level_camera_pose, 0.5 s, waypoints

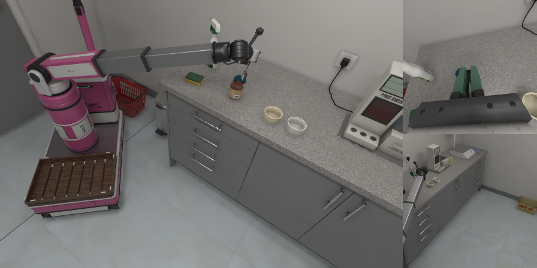R 281 554 1005, 52 47 71, 81 0 -59, 8. Camera 796, 5 75 66, 100 -7 0
R570639501552547571581500441008

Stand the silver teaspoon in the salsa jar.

R563638502556529578581500442000
